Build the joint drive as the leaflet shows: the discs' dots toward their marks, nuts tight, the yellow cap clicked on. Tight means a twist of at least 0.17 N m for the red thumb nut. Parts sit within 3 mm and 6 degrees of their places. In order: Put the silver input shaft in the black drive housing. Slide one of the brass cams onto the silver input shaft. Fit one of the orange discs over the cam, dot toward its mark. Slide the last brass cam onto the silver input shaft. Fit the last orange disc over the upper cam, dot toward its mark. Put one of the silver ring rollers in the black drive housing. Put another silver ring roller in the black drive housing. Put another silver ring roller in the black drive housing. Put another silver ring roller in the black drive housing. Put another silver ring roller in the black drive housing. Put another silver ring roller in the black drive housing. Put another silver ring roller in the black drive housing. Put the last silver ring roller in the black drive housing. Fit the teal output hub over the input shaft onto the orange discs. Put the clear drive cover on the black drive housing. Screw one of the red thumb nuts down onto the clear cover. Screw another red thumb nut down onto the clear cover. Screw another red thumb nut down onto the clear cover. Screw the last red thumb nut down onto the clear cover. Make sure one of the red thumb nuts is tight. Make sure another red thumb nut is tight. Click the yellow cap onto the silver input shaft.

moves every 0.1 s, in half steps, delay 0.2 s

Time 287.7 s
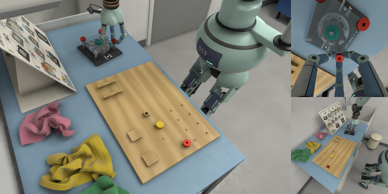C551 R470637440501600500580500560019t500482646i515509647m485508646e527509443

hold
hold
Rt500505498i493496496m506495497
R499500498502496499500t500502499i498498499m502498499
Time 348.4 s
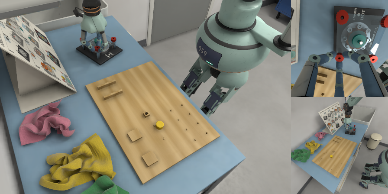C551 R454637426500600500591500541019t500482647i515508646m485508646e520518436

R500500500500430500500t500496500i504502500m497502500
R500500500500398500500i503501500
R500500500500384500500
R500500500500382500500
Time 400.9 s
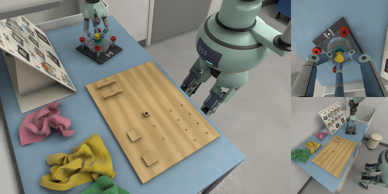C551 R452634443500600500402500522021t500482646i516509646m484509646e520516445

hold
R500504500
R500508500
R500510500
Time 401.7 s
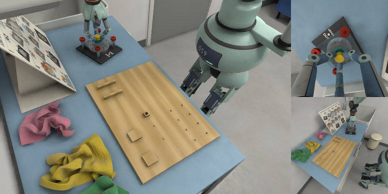C551 R453636443500600500402500522021t500482646i516509646m484509646e519517445

hold
hold
R500504500
R500498500
R500494500
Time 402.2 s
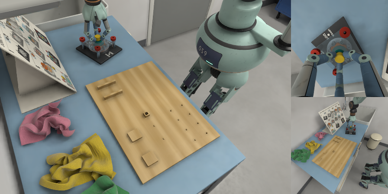C551 R453636443500600500402500522021t500482645i516509645m484509645e519517444

R500492500
hold
hold
R500500500t500507497i492496497m507495497
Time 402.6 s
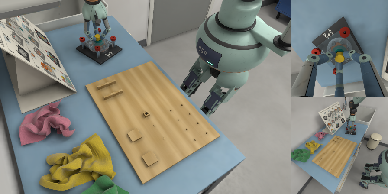C551 R453635443500600500402500522021t500482645i517509646m484510646e520516444

R500504500t500502499i497499499m502498499
Rt500499500i501501500m499501500
R500502500t500497500i503501500m497502500
Rt500495500i504502500m496503500
Rt500493500i506503500m494503500
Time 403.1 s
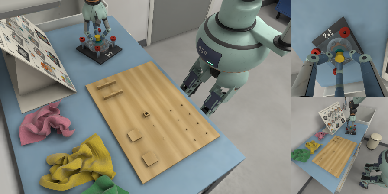C551 R453636443500600500402500522024t500481646i518510646m483510646e519517444

Rt500494501i504503500
R500498500t500494501i504503500m495502500
R500484500t500488500i510506500m489506500
R500466500t500489500i510506500
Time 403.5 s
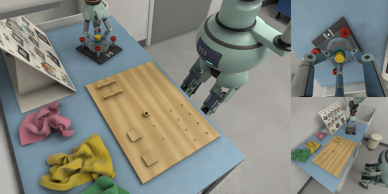C551 R453636443500600500402500522036t500474646i523513646m477513646e519517444

R505444502
R514428502
R532424501
R549430503
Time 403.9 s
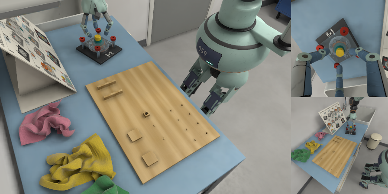C551 R453627443500600500402500522059t500463646i532519646m468519646e522513445

R559438505
R558452503
R544468502
R526480502
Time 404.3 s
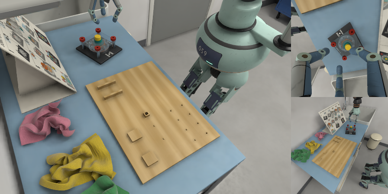C551 R464612444499600500402499522060t500462646i533519646m467519646e535501445

R512490501
hold
hold
hold
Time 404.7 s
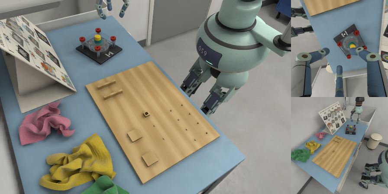C551 R469608444500600500402500522060t500462646i533519646m467519646e541496446

hold
hold
hold
hold
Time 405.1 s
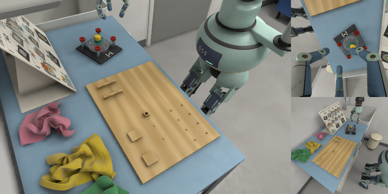C551 R469608444500600500402500522060t500462646i533519646m467519646e541496446

hold
hold
hold
hold
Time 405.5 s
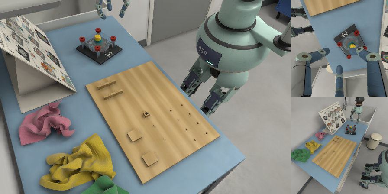C551 R469608444500600500402500522060t500462646i533519646m467519646e541496446

done
